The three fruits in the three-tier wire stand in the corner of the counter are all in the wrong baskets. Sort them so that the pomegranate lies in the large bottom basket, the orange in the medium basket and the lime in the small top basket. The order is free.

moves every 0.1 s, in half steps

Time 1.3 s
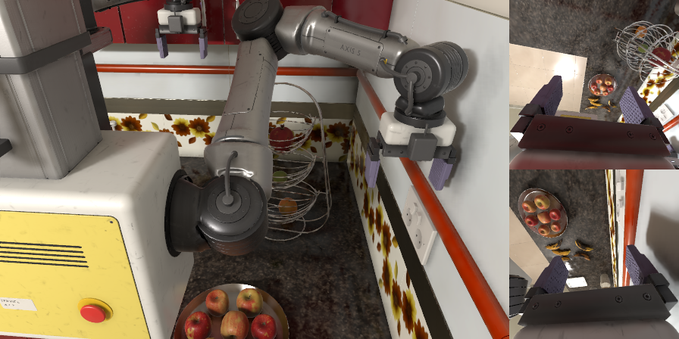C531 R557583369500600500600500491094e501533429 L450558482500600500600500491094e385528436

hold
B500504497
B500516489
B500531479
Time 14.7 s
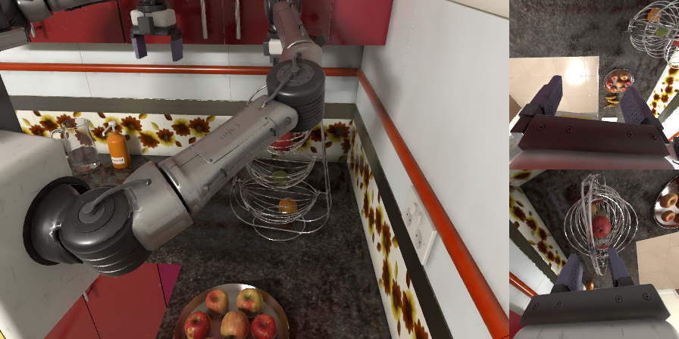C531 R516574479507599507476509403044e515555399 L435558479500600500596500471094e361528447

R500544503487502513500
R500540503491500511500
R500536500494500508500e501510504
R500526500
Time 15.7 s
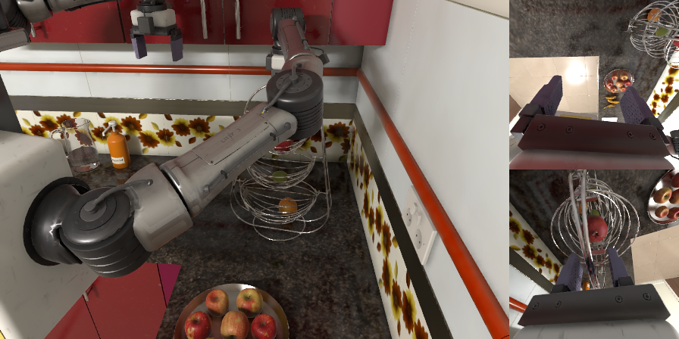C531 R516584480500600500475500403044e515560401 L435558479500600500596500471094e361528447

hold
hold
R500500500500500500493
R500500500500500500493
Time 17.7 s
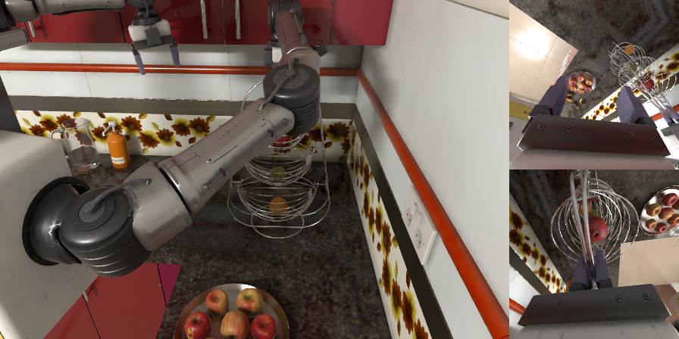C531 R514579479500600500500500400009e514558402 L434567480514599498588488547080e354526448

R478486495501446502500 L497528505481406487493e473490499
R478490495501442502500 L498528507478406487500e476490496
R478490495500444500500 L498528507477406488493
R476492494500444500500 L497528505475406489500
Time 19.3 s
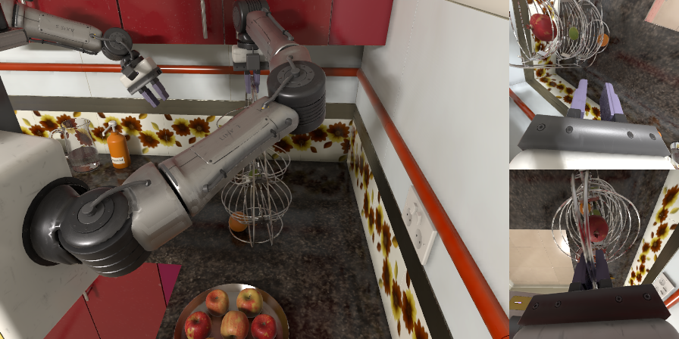C531 R494579474500600500599500516009e515556398 L431591484556582491417554486024e336528453

R479490497500446500500e498498501 L497528505442422493493e483516511
R481492495500452500500 L495528507441424495500
R486492496500462500500 L497526505438426494493
R490490498499472498500 L498526507435428494500
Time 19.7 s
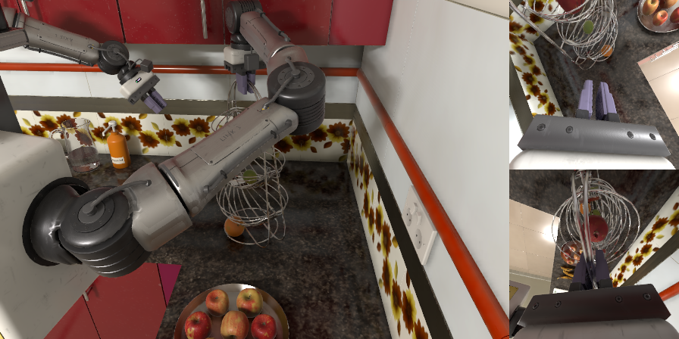C531 R490579473500600500588500548009e515557399 L430596485565575489445537425010e333531455

R494490499500480500500 L498526507435430494497
R496492501500490500500 L495526507441440495500
L495526507452454493497
R500490500502500499500 L497524505468470493500
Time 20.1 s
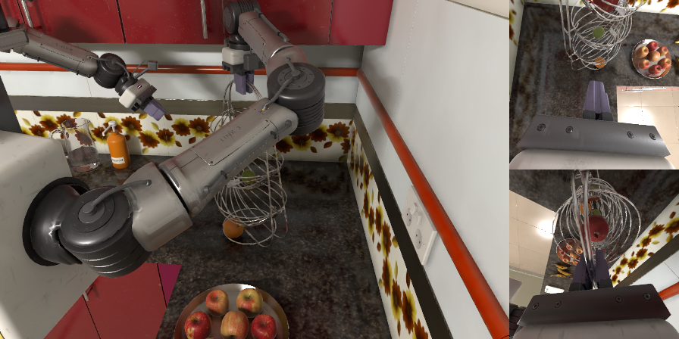C531 R489579473500600500584500554009e515557399 L429602486573568488482503402000e331534457

L498520504485488492500
R501490502500500500500 L500510503496498493500
R501490502 L500506503
hold
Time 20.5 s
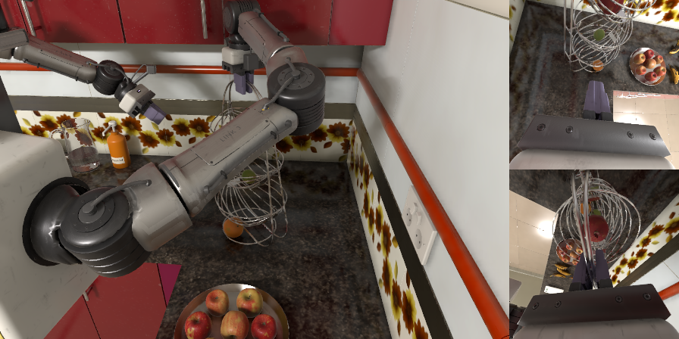C531 R489579473500600500584500554009e515557399 L428605487576564488484500401000e328538459

hold
R501490502500498500500 L501498502
hold
hold
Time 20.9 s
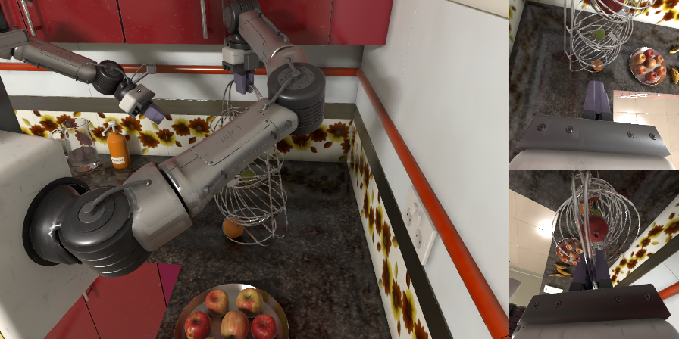C531 R489579473500600500584500555009e515557399 L428605487576564488484500401000e328538459

hold
hold
L504498502
R501490502
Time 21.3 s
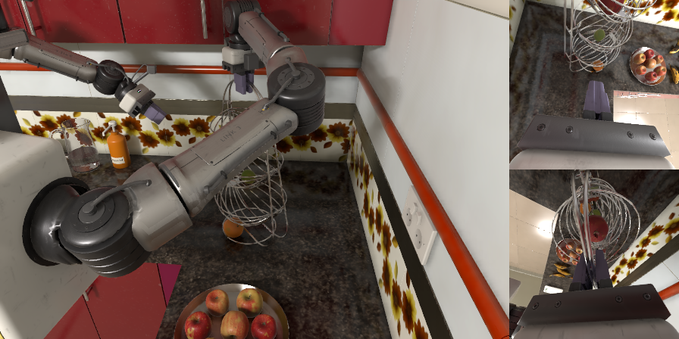C531 R489579473500600500584500555009e515557399 L429604487576564488484500401000e329538459

hold
hold
R504498502e500496497
R507506505e502500496
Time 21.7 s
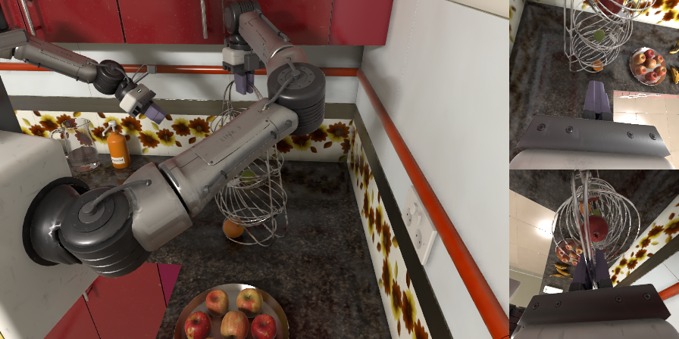C531 R490580473500600500584500555009e515557399 L429604487576564488484500401000e329538459

R507512505e503504497
R507512505e501506502
R507510505499500498500e502508499
R507516505499500498535e502506499
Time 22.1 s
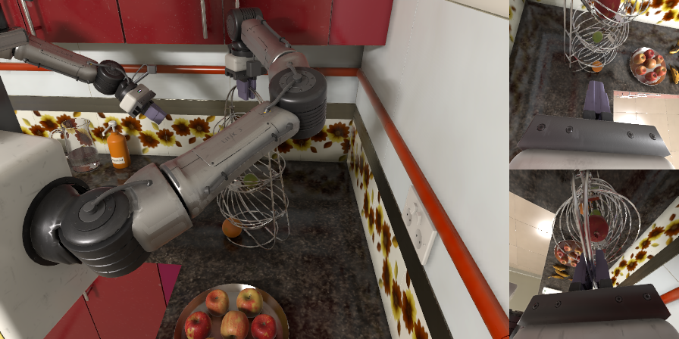C531 R491584474500600500584500555009e516559399 L429604487576564488484500401000e329538460

hold
hold
R499506498
hold
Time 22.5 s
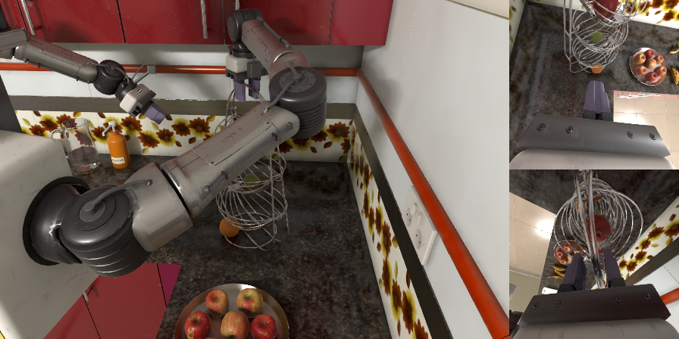C531 R491584474500600500584500555035e516559399 L429604487576564488484500401000e329538460

hold
hold
hold
R500498500
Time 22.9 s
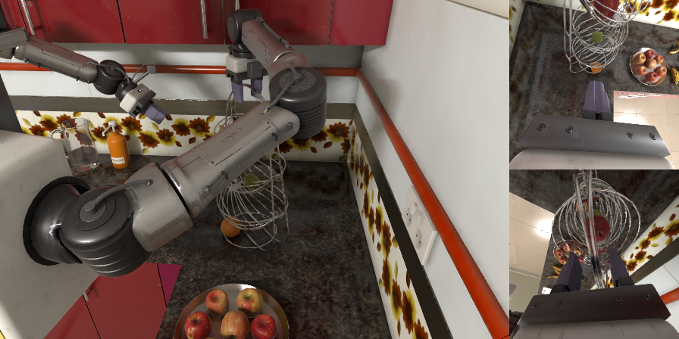C531 R491585474500600500584500555044e516559399 L429604487576564488484500401000e329538460

R500484500
R499466498 L503500500
R496448498503504500500 L513508500
R491438495504512499500e488458492 L525520495
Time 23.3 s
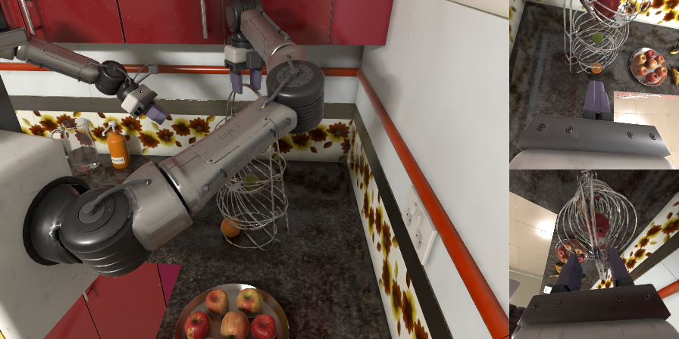C531 R490577474500600501585499553044e515556399 L431605487576564488484500401000e330539460

R474450485510528497500e495452478 L536530493
R461470475516542497500e506462469 L543534493
R452488470519550497500 L545536491
R450492469520552496500 L545534491
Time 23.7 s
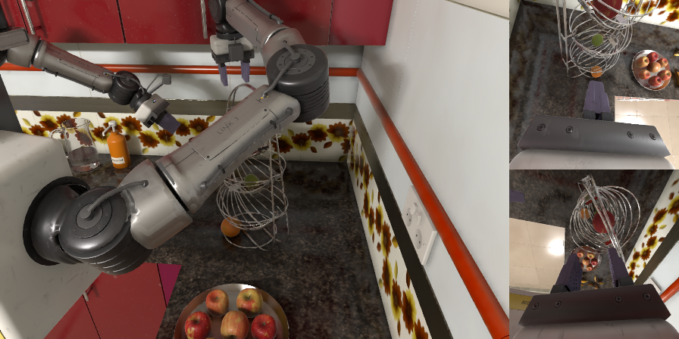C531 R482571469505599511597492524044e515548394 L439613485575564488484500401000e337543462

R452498470520554496500 L545536494
R456508472520554496516 L545534494
R457520473519554497500 L545536491
R460532474519554497500e499486490 L545536491
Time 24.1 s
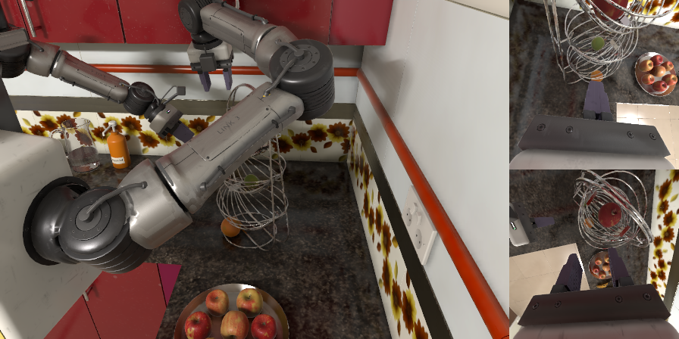C531 R473573463515596522598489484044e516546390 L449620484575564488484500401000e347549464

R463542474519554497500 L543534493
R464548473520554496500 L539530494
R465552474520554496500 L530524496
R465552474520554496500 L519514497
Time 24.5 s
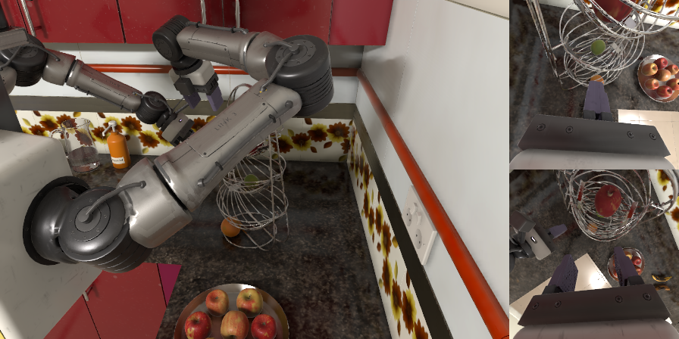C531 R465584457528592528584491447060e515544391 L456626482575564488484500401000e355555464

R467552476519552497500 L507506499
R468550474519550497500e475492526 L503502500
R472542479516544497500
R479532484512534498500
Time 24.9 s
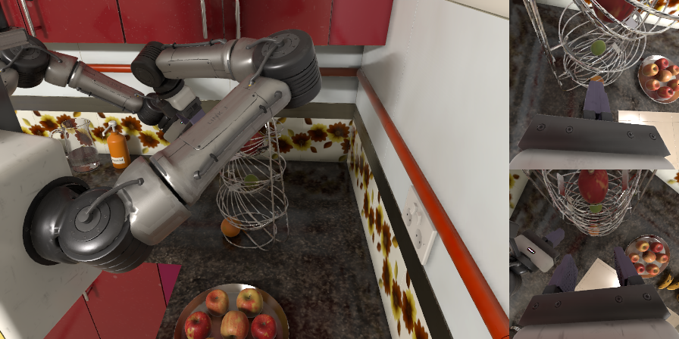C531 R459593452539588528561498421060e510543396 L457627482576564488484500401000e356556464

R485522489507522499500
R492512494504512499500
R497504497503506500500
hold
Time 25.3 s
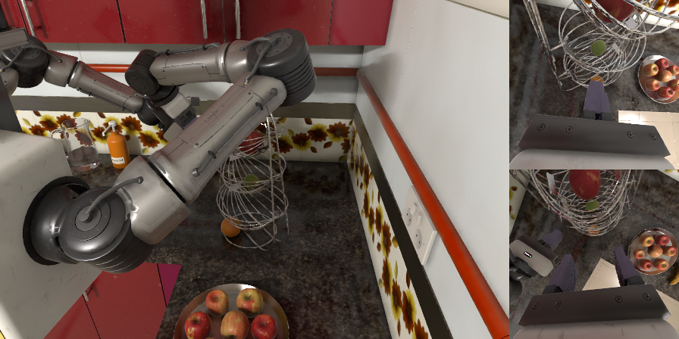C531 R458596451542587527554500416060e508543399 L457627482576564488484500401000e356555464

hold
R500500500
hold
L499500498
L497500500
R499500498
hold
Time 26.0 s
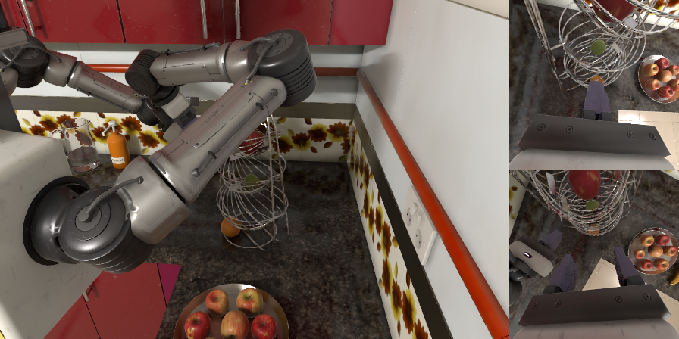C531 R457596451542587527554500416060e508543399 L457627482576564488484500401000e355555464

R500500500
hold
R501508502500500497500 L507504499
R503520500504500492500 L519512497
R506536501508500488500 L531520497
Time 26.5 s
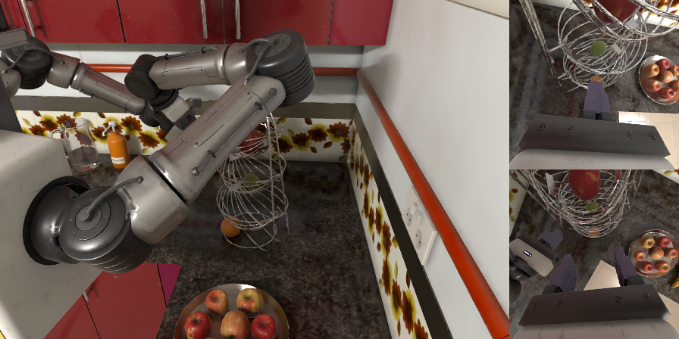C531 R458598451545584529554500416060e508544400 L459628482575564488484500401000e357556464

R507548502510500484500 L540526498500502500500
R508554504512502483500e485514526 L543530498
R510554502513502481500e481514527 L544530500500502497500
R510554502513500481500e480518529 L537530500499500496500
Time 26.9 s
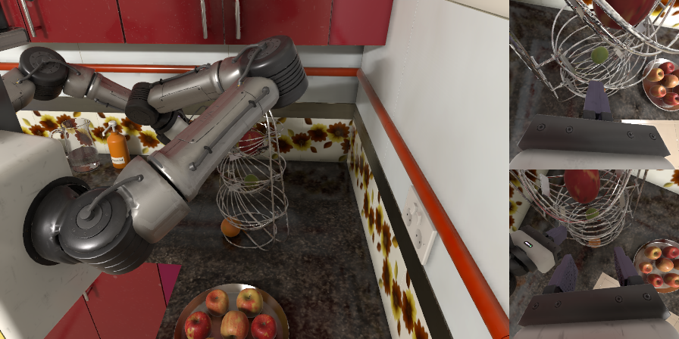C531 R460610452556575535554500416060e505547404 L468634482576564487483500402000e365564464

R510556502512500480500 L527530504499500493500
R508554504512500480500 L518528509499500490500
R509554505513500481500 L516530510498500488500
R511548504512500483500 L517526512498500488500
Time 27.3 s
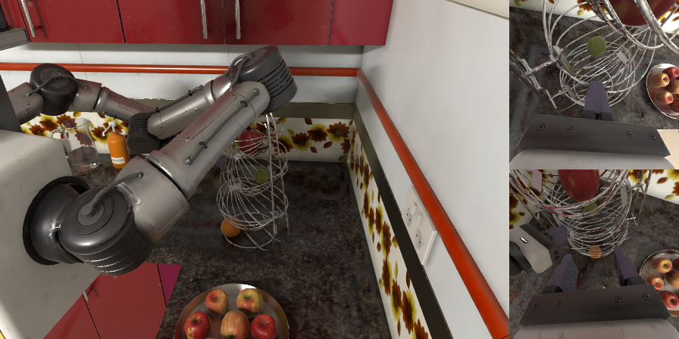C531 R462621453565563542554500416060e501552412 L472640484580558486483500402000e368574465

R511542504508502485500 L520524512498500488500
R509538505507500486500e481522524 L520520512498500491500
R509536505508500488500e481520521 L515514508499500493500
R511536507508500488500e481522521 L509508505
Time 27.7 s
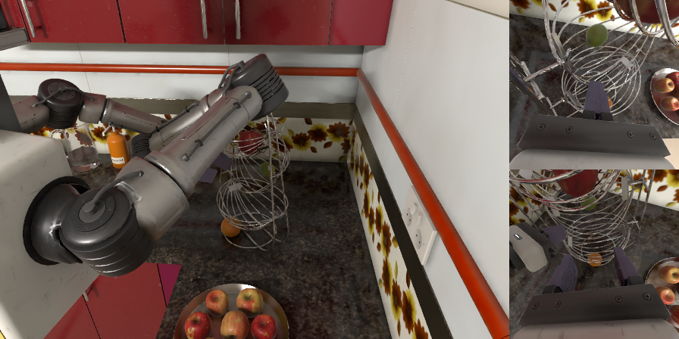C531 R464629454571554545553500415060e497558417 L476644486584553485482500402000e369584465

R511534507508500488500
R511534507508500488500
R511534507508500488500
R509530505507500486500
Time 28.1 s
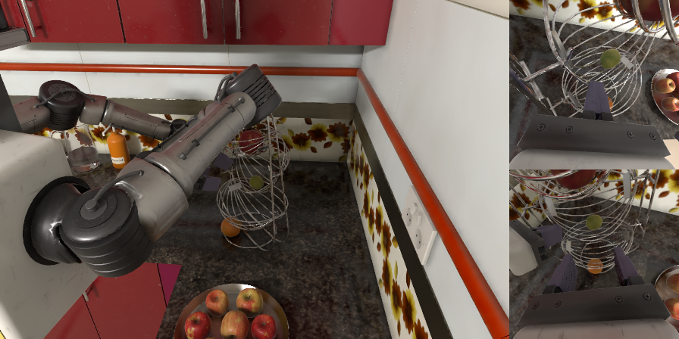C531 R466636455576544547553500415060e494564421 L476644486584553485482500402000e369584465

R507522505505500491500
R504514502503500495500
hold
hold
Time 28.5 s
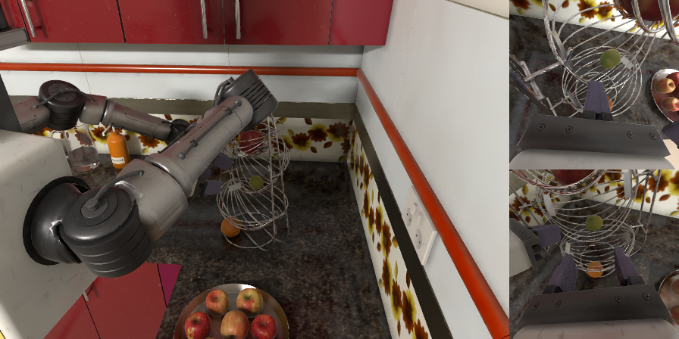C531 R467639456578540548553500415060e492567423 L476644486584553485482500402000e369584465

hold
R515500508498500501500
R531500516497500503500e518488485
R551502527e530486477 L503500500
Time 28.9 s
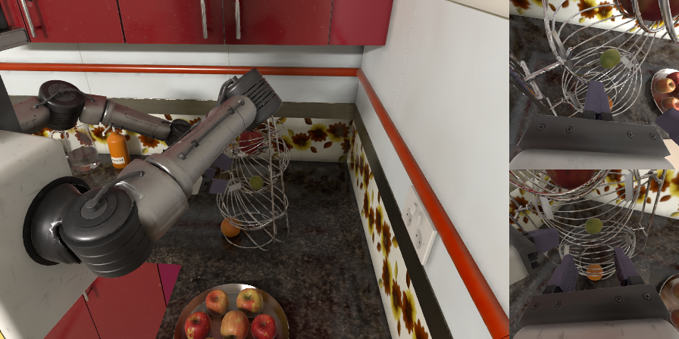C531 R471639458577542548553499415060e494566421 L476644486584553485482500402000e369584465

R561504535500500503500e547502469
R566508539502500499500e556528467
R564512536503500495500e552542469
R557514533e539534475
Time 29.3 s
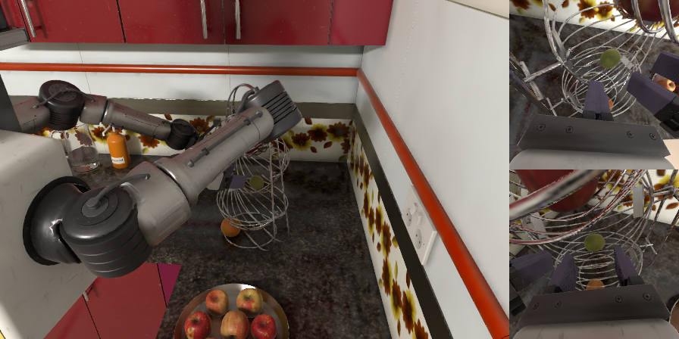C531 R485641465578540548553500415060e504570415 L476644486584553485482500402000e369584465

R550518531500500500500e535530476
R542520528498500504500e530532477
R538520523497500505500e528536477
R531520518497498505500e526534478
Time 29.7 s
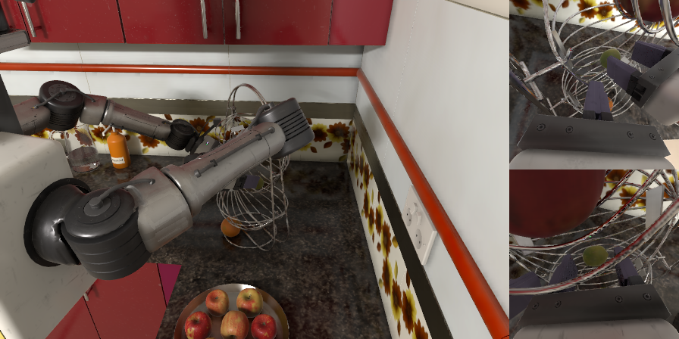C531 R494645471577543547552500415060e510577410 L476644486584553485482500402000e369585465

R527520517497498505500e520526483
R523520515496500508500e511518488
R520522512496500508500e514522488
R516516510495500507500e516526484
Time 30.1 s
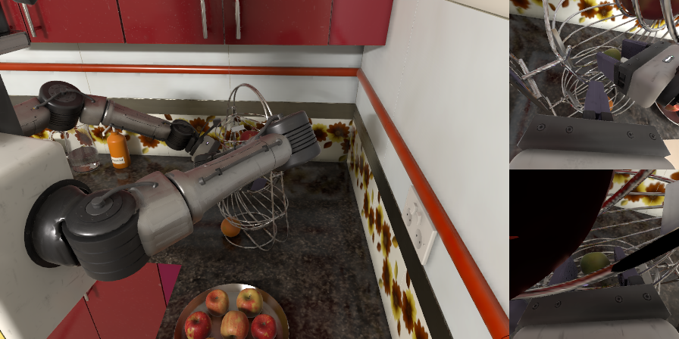C531 R498649474575548546553500415060e514582407 L476644486584553485482500402000e369585465

R512512508497500505500e512520490
R508510504
hold
hold
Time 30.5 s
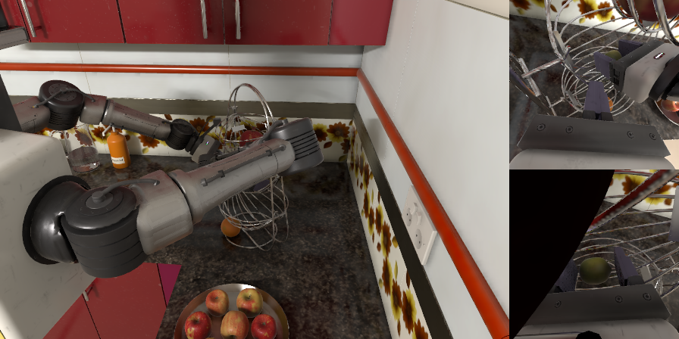C531 R500651475574550545552500415060e516585405 L476644486584553485482500402000e369584465

R498500501
hold
hold
hold
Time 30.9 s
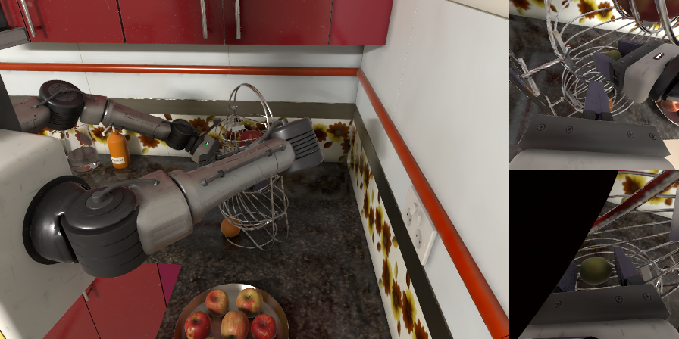C531 R499651475574550545553500415060e515585405 L476644486584553485482500402000e369584465

hold
R500500500500500500497
R500500500500500500496
hold
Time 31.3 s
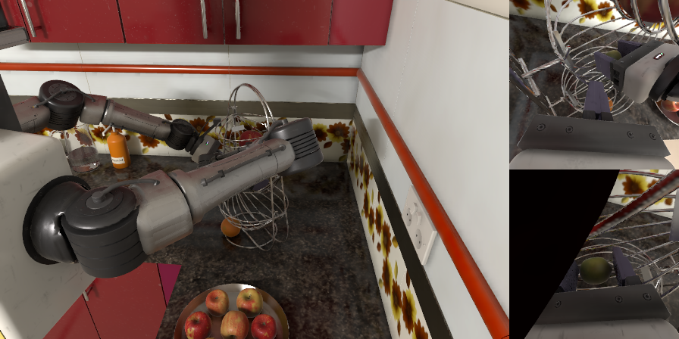C531 R499651475574550545553500415056e515585405 L476644486584553485482500402000e369584465

R500500500500500500497
hold
R500500500500500500497
hold
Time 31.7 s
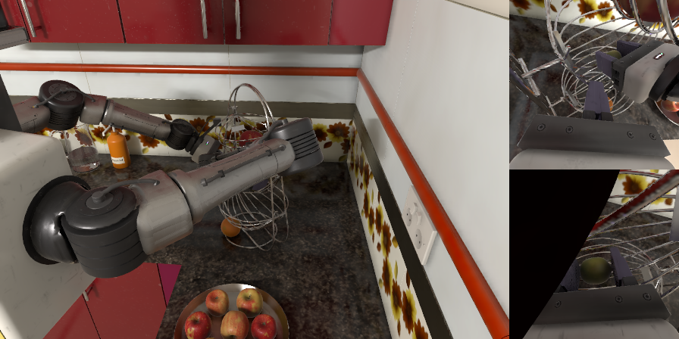C531 R499651475574550545553500415050e515585405 L476644486584553485482500402000e369584465

R500500500500500500497
hold
hold
R500500500500500500497
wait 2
R493492495502500496500
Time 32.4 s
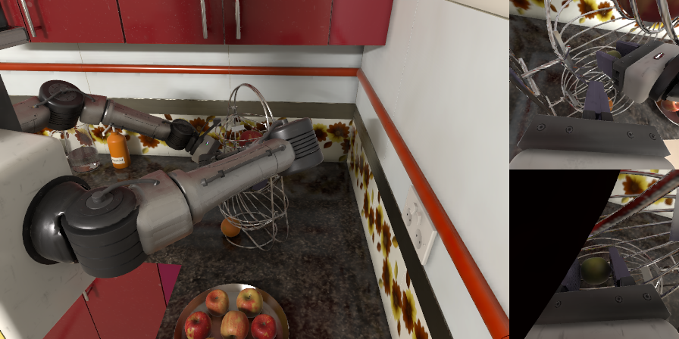C531 R499650475574550545553500415047e515585405 L476644486584553485482500402000e369584465

R484484490505500493500
R476476486505500491500
R472474482505500491500
R465472477505500491500
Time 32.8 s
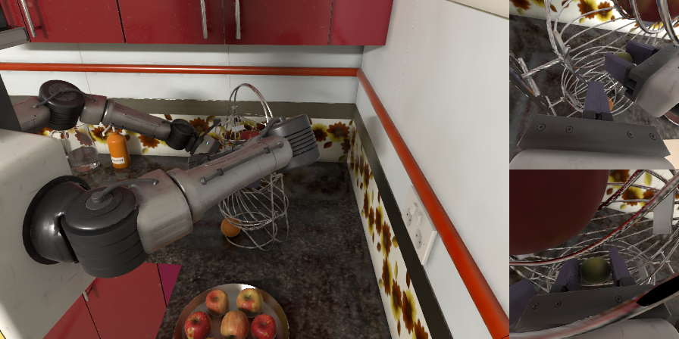C531 R494646471577543547553500415047e514583407 L476644486584553485482500402000e369584465

R460474474505500493500e489488512
R452474470e484488516
R442476465e481494518
R434482459e477502522 L493494495500500503500
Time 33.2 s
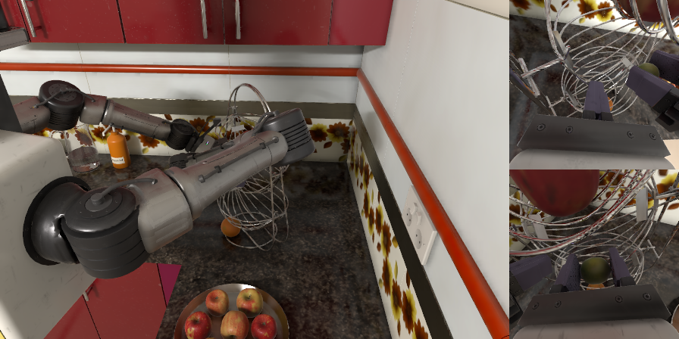C531 R483640465577541548553500415047e512581410 L476644486584553485482500402000e369584465

R427486457497500503500e478504524 L484484490501500507500
R425470461493500511500e472484523 L477474485502500512500
R427450469490500516500e462444526 L477466485503500513500
R444432479487500522500e471404512 L476468486502500514500
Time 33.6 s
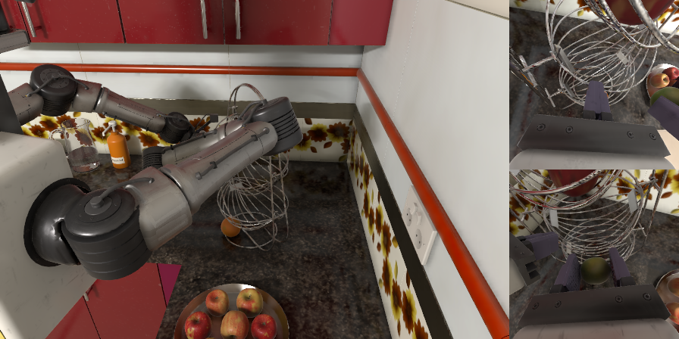C531 R468633457573550546553500415047e506577415 L471638483579560486483500402000e367575465

R460412489483502527500e481374490 L474460491503500513500
R482406497479502531500e500378463 L464462501502500509500
R493400498479502534500e521406444 L453462506
R503406503480500532500e535442439 L455504509500500503500
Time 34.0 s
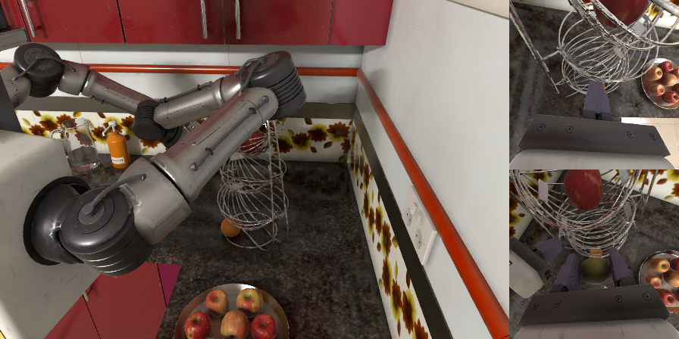C531 R464613456561570537553500415047e505554409 L463631483576564487483500401000e363562464

R511414507480500532500e538466442 L472558507
R527428517480500532500 L485594504
R542446525480500532500 L490600506
R555466535482500531500 L491592505
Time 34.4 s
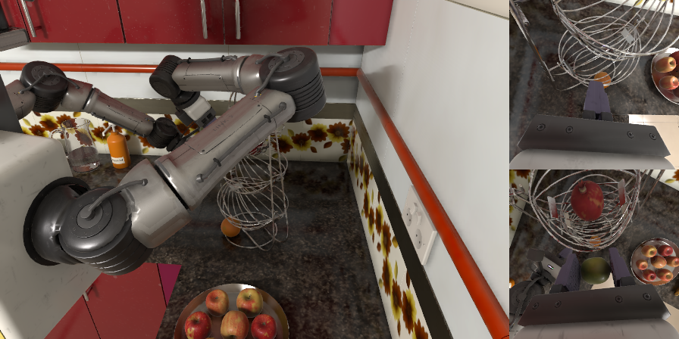C531 R470599460542587526553500415047e513550398 L460649484575564487483500402000e360573467

R563480538483500530500 L493580504
R558504535485500526500 L495556504
R544528528488500517500 L497534503
R528548518493500511500 L498514501
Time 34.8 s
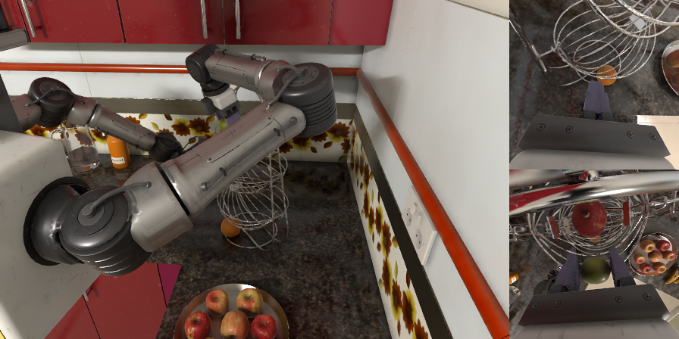C531 R481602467527595516553500415047e518556394 L459660485575564487483500402000e361584468

R517556512495500507500 L499506498
R515558508
R512554508500500503500
R509544505500500503500
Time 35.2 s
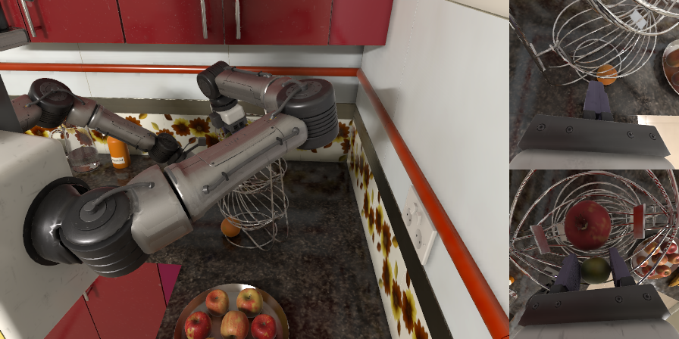C531 R484613468523596515553500415047e520562395 L459660485575564487483500402000e361584468

R508534504
R507524505
R505520503
R504512502
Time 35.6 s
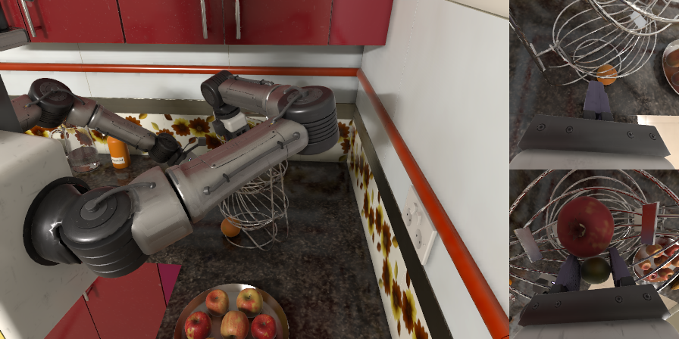C531 R485618469523596515553500415047e521566395 L459660485575564487483500402000e361584468

hold
hold
hold
hold
